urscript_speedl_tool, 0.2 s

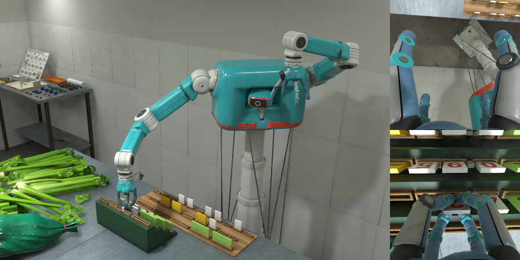R -289 950 1549, 1 100 -5, 8 -5 -100, 7, tips 0 -11 123, 11 0 122, 0 9 123, -9 0 123. L 366 442 1504, 0 100 0, -99 0 -14, 126, tips 0 73 123, 73 0 123, 0 -73 123, -73 0 123. Base. Camera 1063, 0 36 93, 100 -1 0

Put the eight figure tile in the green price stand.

speedl(in_tool([0.001, 0.000, 0.003, 0.00, 0.00, 0.00]), a=5) # right
rq_move(232) # right
set_thumb([0.000, -0.018, 0.002]) # right
set_index([0.014, 0.000, 0.001]) # right
set_middle([0.000, 0.015, 0.002]) # right
set_ring([-0.015, 0.000, 0.003]) # right
speedl(in_tool([0.000, 0.000, 0.000, 0.00, 0.00, 0.00]), a=5) # left
rq_move(0) # left
set_thumb([0.000, 0.000, 0.000]) # left
set_index([0.000, 0.000, 0.000]) # left
set_middle([0.000, 0.000, 0.000]) # left
set_ring([0.000, 0.000, 0.000]) # left
set_base([0.000, 0.000, 0.00])
